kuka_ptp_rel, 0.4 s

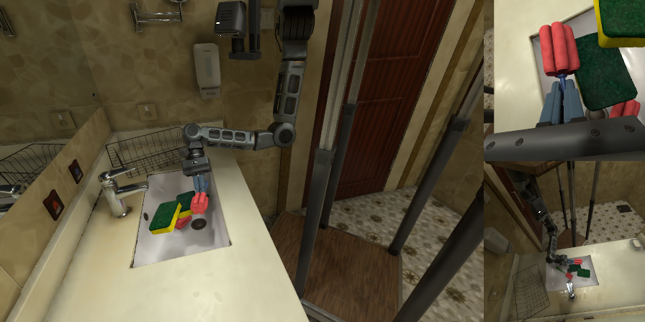R joints -117 15 73 99 34 -101 110, 430 480 824, -53 52 -67, 79 58 -17, 7. Torso joints 441. Camera -20 937 1336, 44 -73 -52, -86 -51 -2

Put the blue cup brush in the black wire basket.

PTP_REL {A1 1.44, A2 -5.46, A3 2.54, A4 11.07, A5 11.09, A6 -6.03, A7 6.81}
GRIP(0.0)
